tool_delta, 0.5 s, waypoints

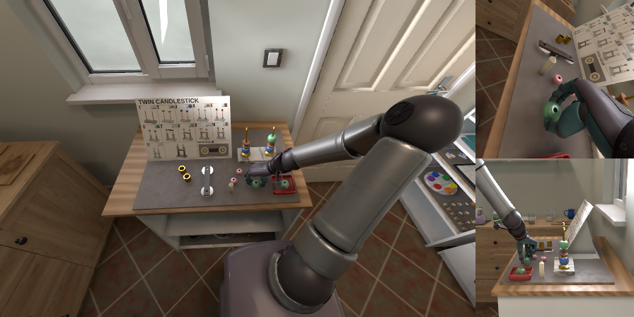R 80 707 419, 0 100 0, -94 0 35, 34, tips 15 21 124, 24 70 126, 6 70 125, -10 40 60, -21 39 54. Base. Head -4 52. Camera 753, 0 78 62, 100 0 0

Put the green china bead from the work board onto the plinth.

R461525398500500506486t503529491i498484496m499488496r500502496l500502497 B500500500
